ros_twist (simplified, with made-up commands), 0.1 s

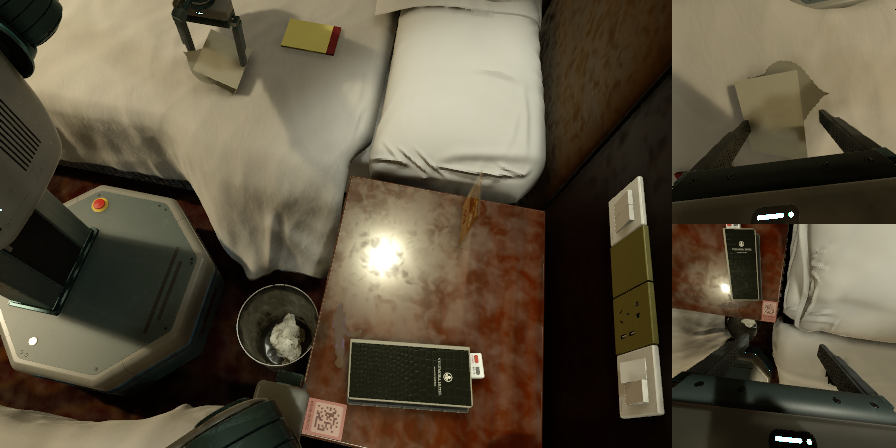R 654 -307 300, 0 0 -100, 0 -100 0, 128. L 227 553 3, 0 0 -100, -100 1 0, 128. Camera 706 -284 904, -8 43 -90, 98 21 1

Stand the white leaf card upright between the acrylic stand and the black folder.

right_twist: {linear: {x: 0.000, y: 0.000, z: 0.000}, angular: {x: 0.00, y: 0.00, z: 0.00}}
right_gripper: {position: 0.128}
left_twist: {linear: {x: 0.022, y: 0.004, z: -0.015}, angular: {x: 0.00, y: 0.00, z: 0.00}}
left_gripper: {position: 0.128}
